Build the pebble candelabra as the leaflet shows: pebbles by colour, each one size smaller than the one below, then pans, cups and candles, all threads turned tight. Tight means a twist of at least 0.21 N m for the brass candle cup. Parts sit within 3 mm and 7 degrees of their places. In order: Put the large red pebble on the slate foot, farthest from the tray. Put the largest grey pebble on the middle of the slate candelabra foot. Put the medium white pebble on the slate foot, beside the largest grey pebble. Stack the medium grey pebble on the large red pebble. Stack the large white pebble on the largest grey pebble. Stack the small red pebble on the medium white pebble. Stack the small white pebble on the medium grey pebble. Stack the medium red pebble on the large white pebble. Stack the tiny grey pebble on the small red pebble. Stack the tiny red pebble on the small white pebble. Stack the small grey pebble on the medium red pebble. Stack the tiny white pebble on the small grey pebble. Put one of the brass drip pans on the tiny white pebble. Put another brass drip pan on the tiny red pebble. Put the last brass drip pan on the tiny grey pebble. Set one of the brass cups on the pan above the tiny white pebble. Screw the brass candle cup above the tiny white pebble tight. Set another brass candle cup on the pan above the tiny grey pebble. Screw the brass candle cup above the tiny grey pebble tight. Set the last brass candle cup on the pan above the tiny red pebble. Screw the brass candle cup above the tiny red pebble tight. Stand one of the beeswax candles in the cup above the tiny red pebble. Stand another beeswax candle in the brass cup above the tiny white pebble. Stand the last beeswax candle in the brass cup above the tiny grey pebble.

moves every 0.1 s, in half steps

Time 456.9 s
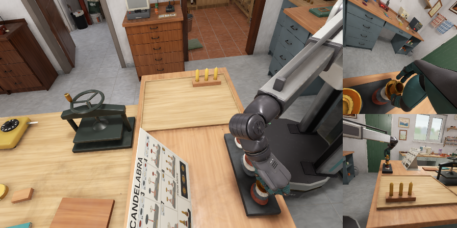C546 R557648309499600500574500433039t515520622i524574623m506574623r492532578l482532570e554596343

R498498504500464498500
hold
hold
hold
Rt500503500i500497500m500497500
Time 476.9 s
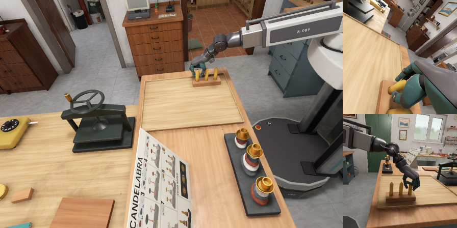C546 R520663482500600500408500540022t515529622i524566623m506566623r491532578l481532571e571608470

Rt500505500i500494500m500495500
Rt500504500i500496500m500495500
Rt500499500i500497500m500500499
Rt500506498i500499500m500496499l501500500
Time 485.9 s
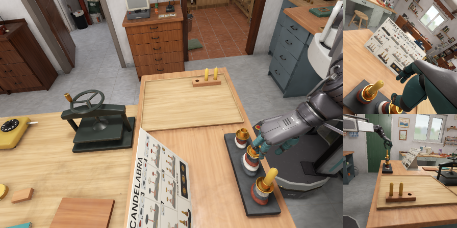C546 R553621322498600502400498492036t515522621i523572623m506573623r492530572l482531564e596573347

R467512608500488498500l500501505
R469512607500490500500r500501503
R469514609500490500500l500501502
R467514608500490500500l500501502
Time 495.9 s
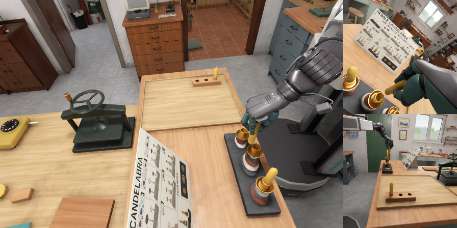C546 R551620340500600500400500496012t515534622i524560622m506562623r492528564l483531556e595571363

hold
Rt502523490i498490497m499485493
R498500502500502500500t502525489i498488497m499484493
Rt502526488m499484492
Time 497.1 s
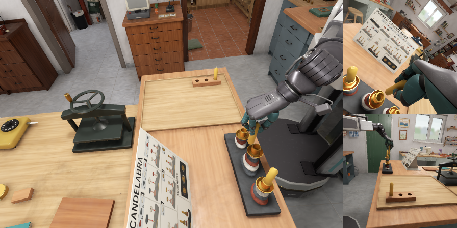C546 R551620340500600500400500496012t515534622i524559622m506562623r492528564l483531556e595572363

R498498504t501524489i498489497m500485493
Rt501521491i498491497m500487494
Rm499487494
Rt501519493i498493498m498488495
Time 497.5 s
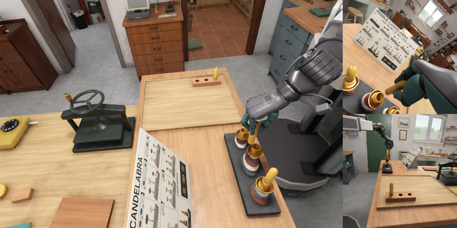C546 R550620340500600500400500496012t515533622i524559622m507562623r492528564l483531556e595572363

Rt501517493i498495498m499489495
Rt501512496i499497499m500491496l501500500
R504502500496500494500t501511497i499498500m500492497
R508504496495500490500t501512496i499497499
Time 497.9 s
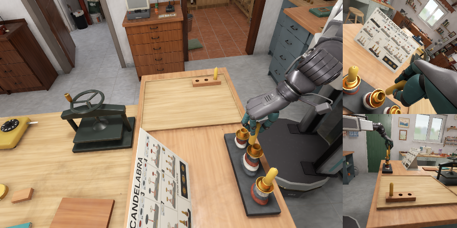C546 R551620339502600499400502496013t515533622i523559622m506562623r492528564l483531556e595572363

R510504495493500488500t501514495i499496499m500491496
R512504495493500488500i499495499
R508510496495500490500t502518493i499492498m500488495l500500501
R504514500496500494500t502520492m499487494
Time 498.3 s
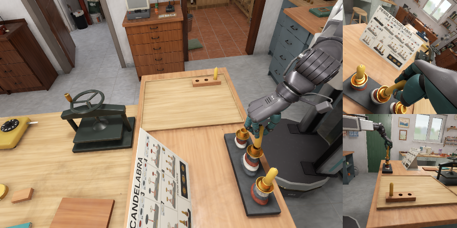C546 R554622338510599494401510496012t515533622i524559622m507562623r492528564l483531556e593572364

R498514504
R494508506t502518493i498494498m499488495l501500501
R494502506t501517494m500489496
R496500504502500504500t501516494
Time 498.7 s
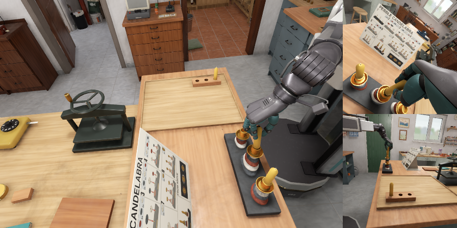C546 R553624338511599494401510496013t515533622i523560622m506562623r492528564l483531556e593573364

R502502498507500510500t502520492i499492498m499487494
R510504495511500515500t502522491i499491497m499486493
R512506493511500517500
R510508495509498512500i498491497
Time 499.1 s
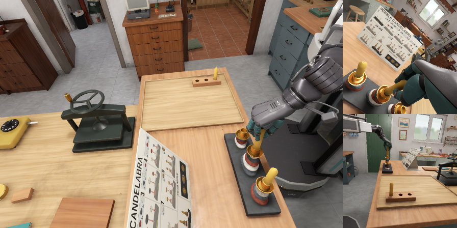C546 R555625337500600501400500496012t515534622i524559622m506562623r492528564l483531556e598575361

R504506498506500506500t502524490i498490497m500485493
R500502500502500502500t503525489i498489497m499484493
Rt503526488m499484492
Rt503527488
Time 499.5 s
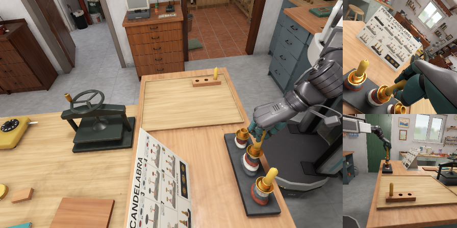C546 R556625337498600503400498496012t515534622i524559622m506562623r492528564l483531556e600577359

R498500504t503526488
R498508504t502524490m500484493
R498516502t502522490i498490497m499486493
R498516502t502521492i498492498m499486494
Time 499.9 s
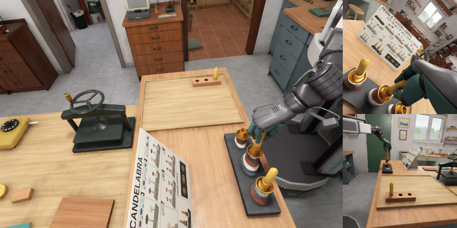C546 R556628337498600503400498496012t515534622i524559622m506562623r492528564l483531556e600578360

R498512502t502519493i498493498m499487495
Rt501518493m500488495
R498504504t501517494i499494498m500489495
hold
Rt501516494
Rt501512496i499496499m499492497
R498502502t500504499i499499500m500497499r500500499
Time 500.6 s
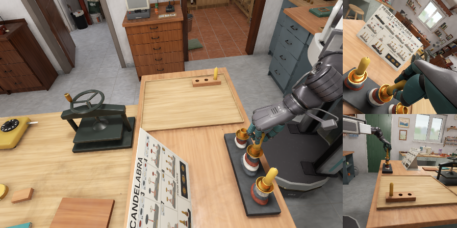C546 R555629337498600503400498496013t515533622i524559622m506562623r492528564l483531556e600579360

Rt500499500i500501500m500501500r500500501l499500500
R500500502r499500500l499500500
R500494504i500501500m500501500r500500499l501500500
R500474504t500499500i500501500m500501500r500500499l501500500
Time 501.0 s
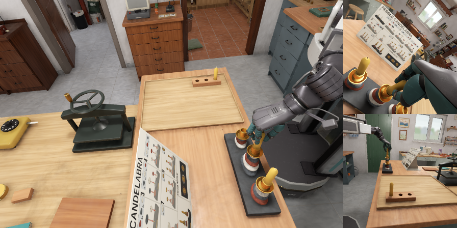C546 R556628337498600503400499496016t515531622i524561623m506564623r492528564l483531556e600579359

R496452506t500498500i500503501m500503500
R489430515500498500500t500494499i500508500m500507499r500500503l500500502
R478426531500496500500t500492499i500511500m500508499r499501506l500500508
R461458556498494500500t500493500i500510500m500507500l500500507
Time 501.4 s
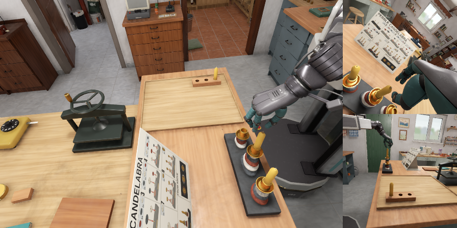C546 R553614341498600503400498494031t515524622i524570624m506571623r492529569l483530561e598568362

R446496579500490500500r499502509l500501509
R438516589500488500500i500502499
R437520591500488500500r500502506
R437520591498488500500l500501502
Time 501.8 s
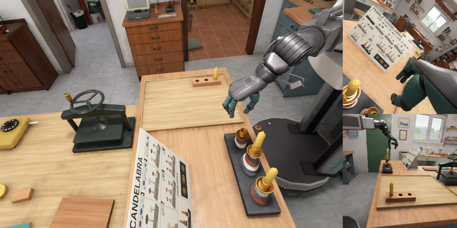C546 R540617359499600502401499485037t515522622i524573623m506574623r491531577l482531567e588570379

R439520591498488500500l500501502
R441520593500490500500l500501503
R443520593500490500500
R449520598500488500500
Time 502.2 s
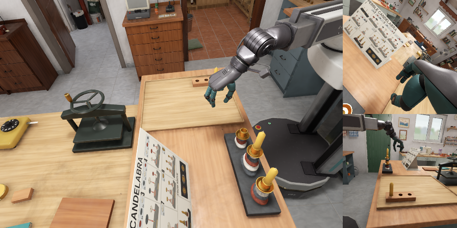C546 R528622378499600501403499477037t515521622i524573623m506574623r491532578l482532570e578573397

R455520600500488500500
R465520604500488500500
R473520605500488500500
R483520607500490500500
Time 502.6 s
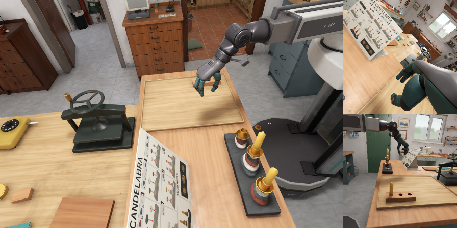C546 R521626400499600501405500468037t515521622i524573623m506574623r491532578l482532570e571577417

R491520608500490500500
R501518610500488500500
R509518607500488500500
R517520607500490500500
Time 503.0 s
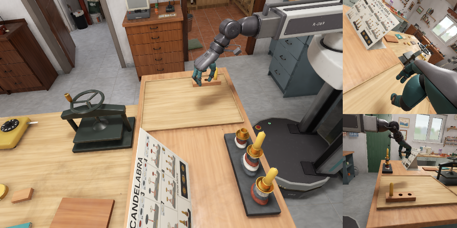C546 R522630423499600500408499460037t515522622i524573623m506574623r491532578l482532570e570580438

R525518605500490500500
R531516604500490498500
R535516604500490498500
R537518604500492498500
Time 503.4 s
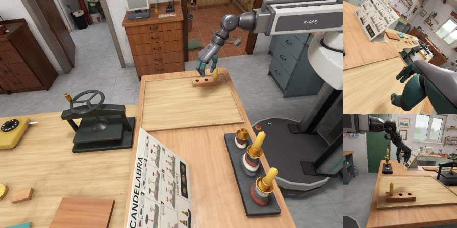C546 R529634445499600500412499453037t515522622i524573623m506574623r491532578l482532570e576583457

R537518602502492498500
R537516600502490498500
R537516602500490498500
R535518602500490498500
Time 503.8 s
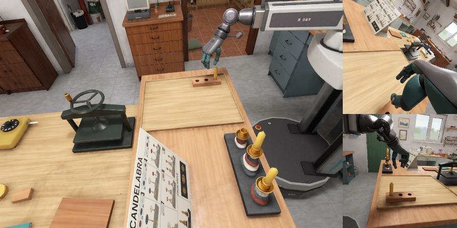C546 R537637466499600499415499447037t515522622i524573623m506574623r491532578l482532570e582586476

R535518602500490498500
R535520596502492498500
R532522588502492498500
R519530557
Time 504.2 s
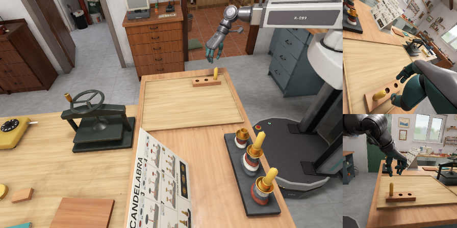C546 R544642486499600500419499442037t515521622i524573623m506574623r491532578l482532570e587590493

R507536524500498498500
R500528506
R498518502
hold
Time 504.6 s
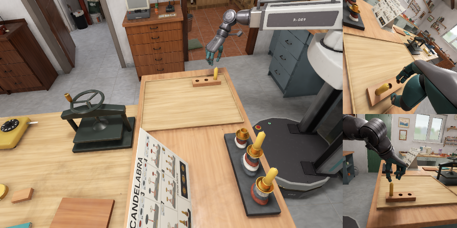C546 R545647487500600499419500441037t515522622i524573623m506574623r491532578l482532570e587594496

hold
hold
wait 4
R500502500
hold
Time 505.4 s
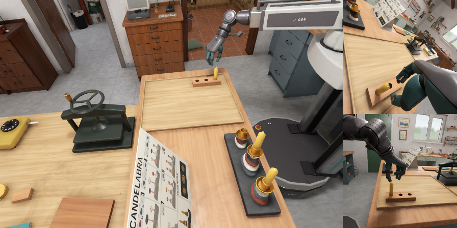C546 R545647487500600500419500441037t515522622i524573623m506574623r491532578l482532570e587594496

hold
R498500500
hold
R500502498
R511514487
R519528475
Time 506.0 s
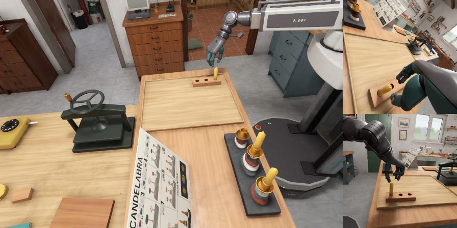C546 R546649485500600500419500441037t515522622i524573623m506574623r491532578l482532570e588595494

R515544479
R504554492
R500554500
R498544502
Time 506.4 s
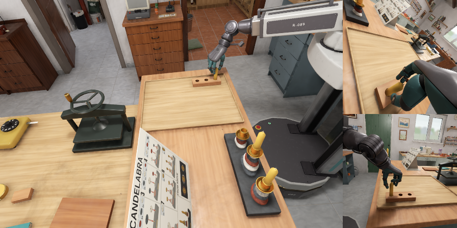C546 R548660483500600500419500441037t515522622i524573623m506574623r491532578l482532570e590604492

R498530500
R500520500
hold
R498502502
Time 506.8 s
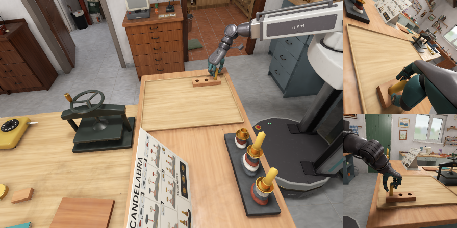C546 R548663483500600500419500441037t515522622i524573623m506574623r491532578l482532570e590607492

hold
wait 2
Rt500504500i500498500m500496500
Rt500508500i500494500m500492500
Rt500510500i500491500m500490500
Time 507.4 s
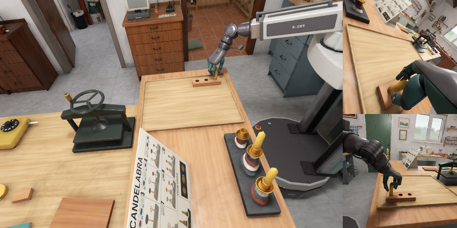C546 R548663483500600500419500441030t515525622i524571623m506570623r491532578l482532570e590607492

Rt500511500i500490500m500489500
Rt500504500m500494500
Rt500499500i500495500m500499500
Rt500502499i499500500m500497499
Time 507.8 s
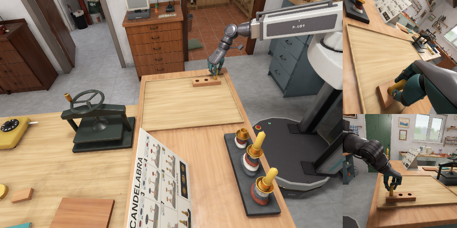C546 R548663483500600500419500441016t515531623i524561623m506562624r491532578l482532570e590607492

Rt501515495i499496499m499491497r500499497l500500499
Rt503527489i498490497m499486494r500499496l501499496
Rt504531485i498485496m499483492r500499496
R500488500t503529486r500499496l502499496
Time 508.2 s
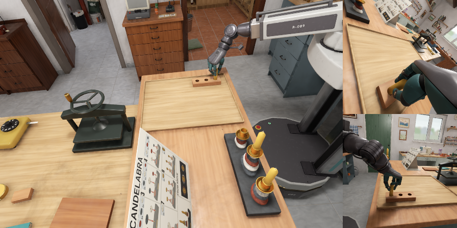C546 R548663483500600500419500441012t516534622i524561623m506561624r492531575l483531567e590607492

R500466500m499482491r500499496l501500496
R493450486500502500500t501521491i498490497m500487494r500499496l501500496
R482448457500506500500t500516494i498494499m500490496r500499496l501499496
R472456428500510500500t500514495i498496499m501492497r500499496l501500496
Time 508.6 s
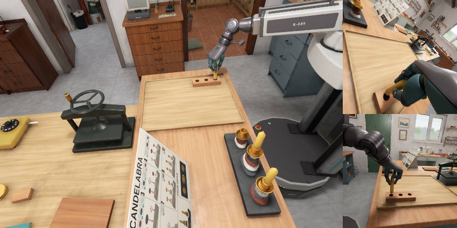C546 R546654479500600500418500443012t516533622i524559622m506561623r492530571l484531562e589600488

R464472412500512500500t500513495m500493497r500499496l500500496
R463482406500512500500t500512496i499497499r500499496
R461482404498512502500t500513495i499496499r500500496l500500498
R461482404498514502500t500517494i499494499m499490496r500500496
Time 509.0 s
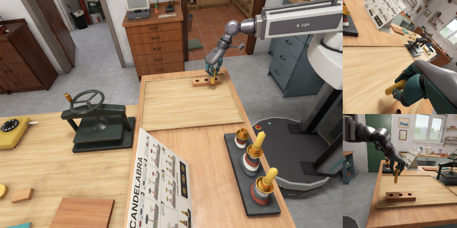C546 R539649459500600500413501450013t516533622i523561622m506561624r492528567l483531557e585596471

R461484402498514502500t500518493i499492498m499489495
R465484402498514502500t501520492i499491498m500488495r500500497
R471482402500514500500m500488495
R479482401500514500500t501519492
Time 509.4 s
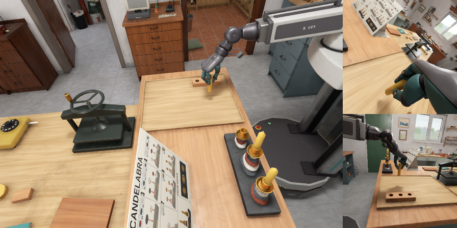C546 R532645438500600501408501460012t515533622i524560622m506561623r492528564l483531556e580593452

R487482399498514502500t501518493i498493498m499489495
R495480400498514502500i498494498
R503480400498514500500t500517494m500490496
R511480398498514500500
